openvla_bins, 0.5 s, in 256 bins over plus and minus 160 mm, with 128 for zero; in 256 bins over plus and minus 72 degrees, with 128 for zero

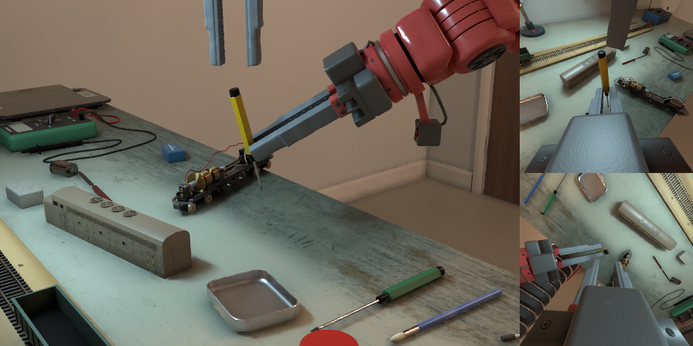R -25 -121 660, 3 95 32, -97 -5 25, 26. L 3 -30 687, -83 48 28, 0 -50 87, 10. Camera 1140, -3 -95 -32

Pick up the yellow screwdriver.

128 128 128 128 128 128 84 118 125 128 116 139 150 1
